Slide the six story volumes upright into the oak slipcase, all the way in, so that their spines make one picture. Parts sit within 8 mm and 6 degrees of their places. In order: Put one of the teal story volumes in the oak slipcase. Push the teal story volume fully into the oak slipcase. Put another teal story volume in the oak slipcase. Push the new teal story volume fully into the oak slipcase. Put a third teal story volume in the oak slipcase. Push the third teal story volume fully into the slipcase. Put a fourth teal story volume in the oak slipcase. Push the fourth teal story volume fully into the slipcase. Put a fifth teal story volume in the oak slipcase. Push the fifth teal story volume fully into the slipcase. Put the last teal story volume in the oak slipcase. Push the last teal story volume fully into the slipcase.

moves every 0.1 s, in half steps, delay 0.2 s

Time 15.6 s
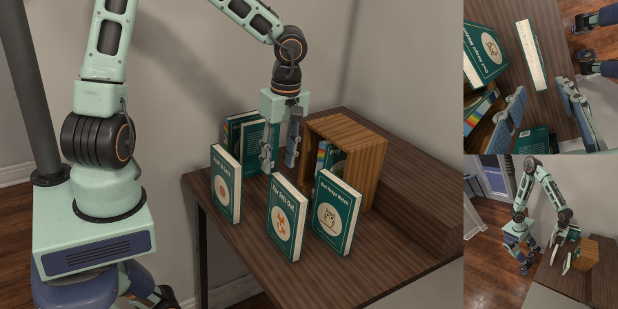C532 R534636456500600500411500455053e458519455

R501580501e539532543
R501570501
R500552500
R500532500
R500514500
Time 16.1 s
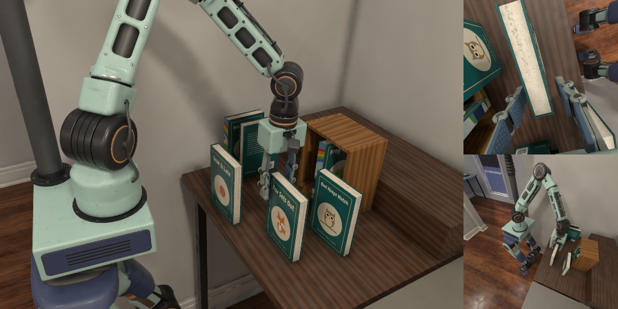C532 R534656457500600500411500455053e468527465

hold
hold
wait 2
R500500500500500500460
R500500500500500500460
R500500500500500500460
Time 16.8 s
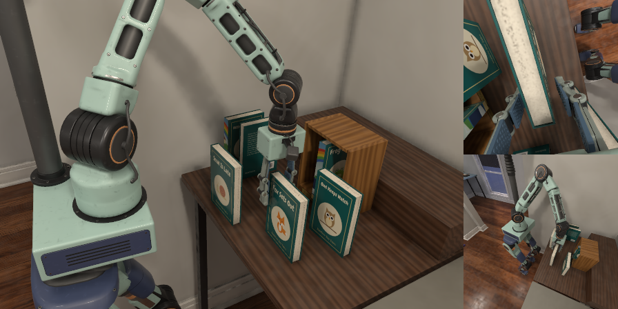C532 R534659456500600500411500455053e470528466

R500500500500500500460
R500500500500500500466
hold
hold
hold
